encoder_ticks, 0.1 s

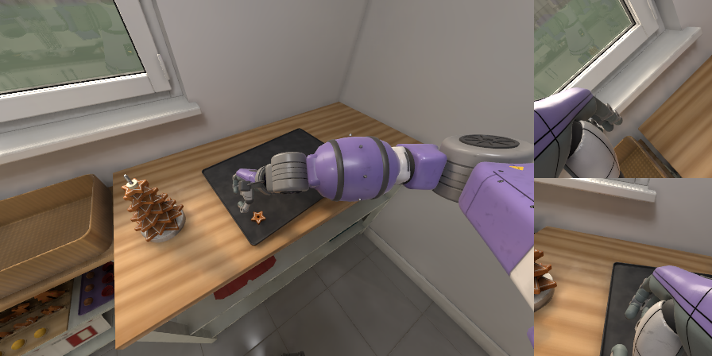R joints 94 38 -95 118 39 -51 89, 449 35 97, -10 40 -91, 97 25 1, 20, tips 17 23 106, 17 71 108, 6 43 74, -10 40 66. L joints 91 87 -41 105 80 -86 26, 441 447 345, 0 -1 -100, -99 -17 0, 96, tips 15 12 123, 21 -106 124, 4 -106 125, -13 -107 122. Torso joints 478. Base. Camera 142 -10 508, 68 -9 -73, -13 -99 0
3121,2475,964,3386,2486,1463,3061,20,17,23,106,17,71,108,6,43,74,-10,40,66,3080,3033,1585,3243,2960,1068,2343,96,15,12,123,21,-106,124,4,-106,125,-13,-107,122,478,0,0,2048

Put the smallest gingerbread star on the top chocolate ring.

3079,2559,943,3397,2454,1529,3022,20,17,23,106,17,71,108,6,43,74,-10,41,65,3080,3033,1585,3243,2959,1068,2343,96,15,12,123,21,-106,124,4,-106,125,-13,-107,122,478,0,0,2048
